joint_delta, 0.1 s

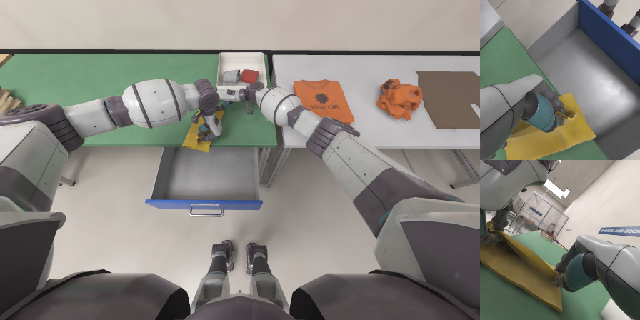R joints 63 13 -68 47 -41 49 81, 776 144 842, 8 61 -79, 9 78 61, 0, tips 21 46 154, 31 66 156, 6 64 154. L joints 72 40 -86 99 63 -84 -35, 584 189 846, 8 66 -75, 9 74 67, 0, tips 18 -50 153, 31 -67 155, 5 -67 154. Torso joints 554. Base. Head 0 63. Camera 111 0 1514, 45 0 -89, 0 -100 0

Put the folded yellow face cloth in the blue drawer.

R487528490550508447513500t505539483i497472487m501489494 L500505493508498506470500t508468486i498523490m502511494 T501 B500500500
